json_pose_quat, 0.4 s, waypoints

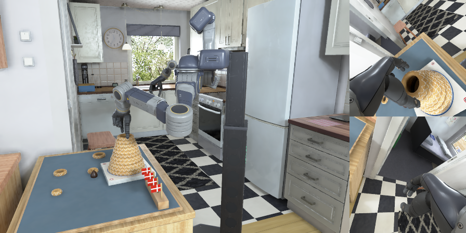R 457 -385 291, 1 0 -100, 98 20 1, 23, tips 15 28 124, 24 66 125, 6 65 125, -10 40 66, -22 39 60. L 368 270 206, 0 0 -100, -58 82 0, 88, tips 15 5 124, 24 -98 125, 6 -98 125, -10 -40 66, -22 -39 59. Base. Camera -175 1310 547, 27 -94 -22, -96 -28 -1
{"right": {"position": [0.457, -0.385, 0.291], "rotation": [0.002, 0.631, 0.776, 0.002], "gripper": 0.023, "thumb": [0.015, 0.028, 0.124], "index": [0.024, 0.066, 0.125], "middle": [0.006, 0.065, 0.125], "ring": [-0.010, 0.040, 0.066], "little": [-0.022, 0.039, 0.060]}, "left": {"position": [0.368, 0.270, 0.206], "rotation": [0.001, -0.304, 0.953, 0.000], "gripper": 0.088, "thumb": [0.015, 0.005, 0.124], "index": [0.024, -0.098, 0.125], "middle": [0.006, -0.098, 0.125], "ring": [-0.010, -0.040, 0.066], "little": [-0.022, -0.039, 0.059]}, "base": [0.000, 0.000, 0.000]}

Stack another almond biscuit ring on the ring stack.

{"right": {"position": [0.458, -0.385, 0.291], "middle": [0.006, 0.066, 0.125], "ring": [-0.010, 0.040, 0.065], "little": [-0.021, 0.039, 0.060]}, "left": {"position": [0.428, 0.238, 0.233], "rotation": [0.000, -0.256, 0.967, 0.000], "gripper": 0.081, "thumb": [0.015, 0.001, 0.124], "index": [0.024, -0.095, 0.126], "middle": [0.006, -0.096, 0.125], "little": [-0.021, -0.039, 0.059]}}
